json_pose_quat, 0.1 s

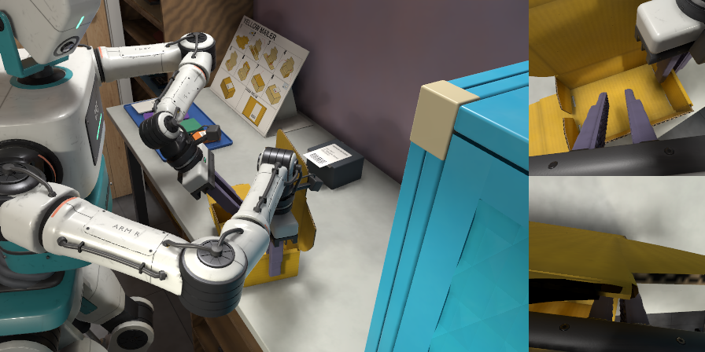R 466 -128 39, 0 0 -100, 11 -99 0, 9. L 414 -20 113, 60 -7 -79, -10 -99 1, 26. Base. Camera 285 -853 780, 17 81 -56, 98 -19 2
{"right": {"position": [0.466, -0.128, 0.039], "rotation": [0.000, 0.998, 0.056, 0.001], "gripper": 0.009}, "left": {"position": [0.414, -0.020, 0.113], "rotation": [0.023, 0.946, -0.046, 0.320], "gripper": 0.026}, "base": [0.000, 0.000, 0.000]}

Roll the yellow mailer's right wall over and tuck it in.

{"right": {"position": [0.466, -0.128, 0.034], "rotation": [-0.001, 0.998, 0.056, -0.002], "gripper": 0.008}, "left": {"position": [0.412, -0.071, 0.114], "rotation": [0.040, 0.907, -0.077, 0.413]}}
